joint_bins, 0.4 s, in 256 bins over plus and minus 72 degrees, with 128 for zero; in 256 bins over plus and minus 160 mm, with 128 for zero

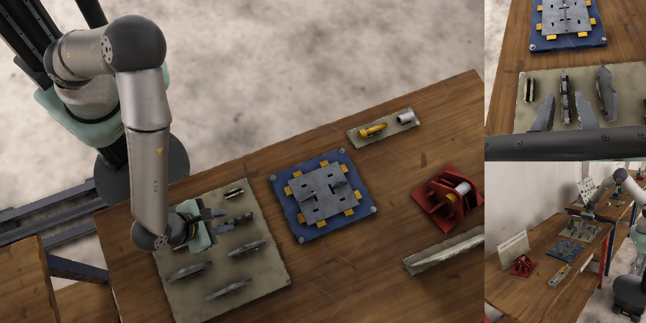R joints -12 41 -42 116 -97 -70 -144, 539 -36 78, 33 60 -73, 88 -48 0, 28. Torso joints 529. Camera 693 -165 1045, -21 27 -94, 77 63 0

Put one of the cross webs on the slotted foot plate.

130 130 129 128 129 128 125 65 128
